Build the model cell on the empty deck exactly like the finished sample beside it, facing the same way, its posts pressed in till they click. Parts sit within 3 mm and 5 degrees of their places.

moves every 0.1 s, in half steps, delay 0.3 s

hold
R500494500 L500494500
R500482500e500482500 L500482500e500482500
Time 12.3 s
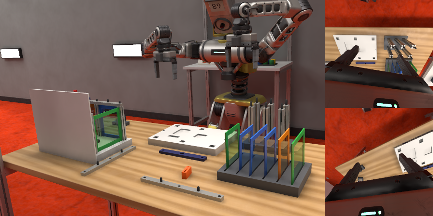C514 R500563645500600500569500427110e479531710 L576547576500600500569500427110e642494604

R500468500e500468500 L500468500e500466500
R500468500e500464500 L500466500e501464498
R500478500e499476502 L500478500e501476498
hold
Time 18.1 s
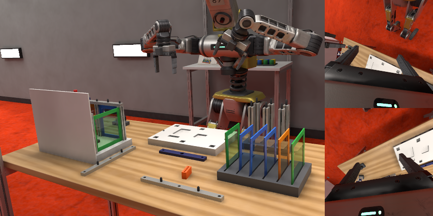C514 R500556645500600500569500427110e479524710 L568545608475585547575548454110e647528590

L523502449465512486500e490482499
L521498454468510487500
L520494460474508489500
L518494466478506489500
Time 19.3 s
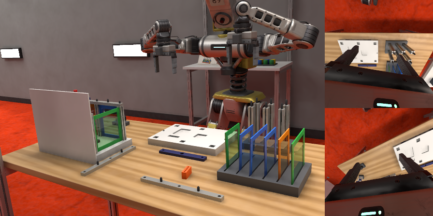C514 R500556645500600500569500427110e479524710 L579545585500600500569500427110e644521589

B500500501
B504500509
B511500523
B520501538
R499502496 L501502496 B526501551
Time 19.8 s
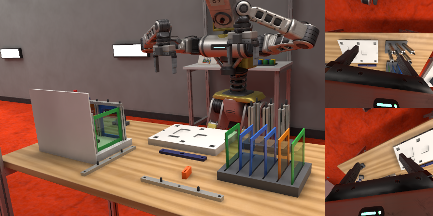C514 R500556644500600500569500428110e478524708 L579545585500600500569500428110e645521589

B531502561
R503500499 B533502567
B533502568
B531502564
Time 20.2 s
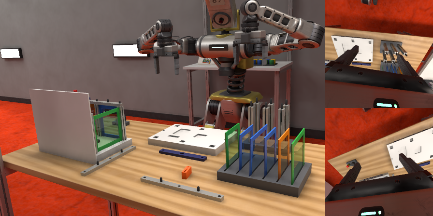C514 R503556626500600500578500437110e473524683 L589545578500600500578500437110e655521591

B528502557
B523501546
B516500532
B508500516
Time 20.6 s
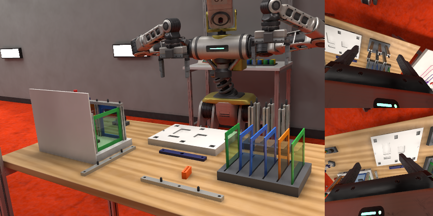C514 R512556598500600500589500454110e471524649 L607545569500600500589500454110e668521594

R497498503 L497498501 B506500501
B516500490
B533500481
B546499475
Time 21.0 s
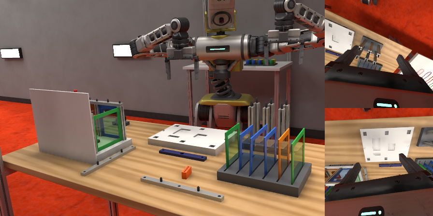C514 R518556588500600500592500461110e471524638 L614545566500600500592500462110e671521595

L496504494 B551499473
R497502501 B547499475
B537499480
R503498503 B523499488
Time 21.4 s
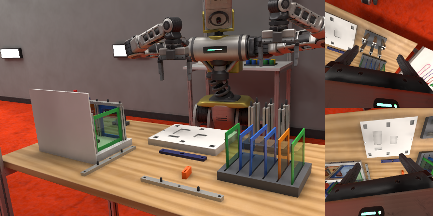C514 R505556577500600500590500456110e461524630 L600545549500600500590500456110e657521572

L503498503
L505498504
hold
hold
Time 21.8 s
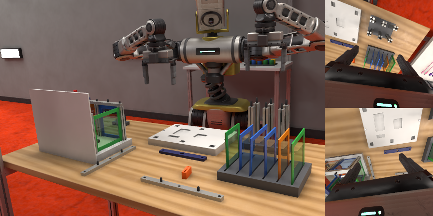C514 R493557568500600500587500451110e454524624 L586545535500600500587500451110e647521559

hold
hold
R500500500
hold
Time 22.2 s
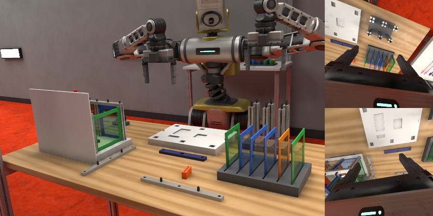C514 R494556569500600500587500451110e454524625 L587545536500600500587500451110e648521560

hold
hold
R488500504500510500460e492490510
R473500510503520499460e484480524
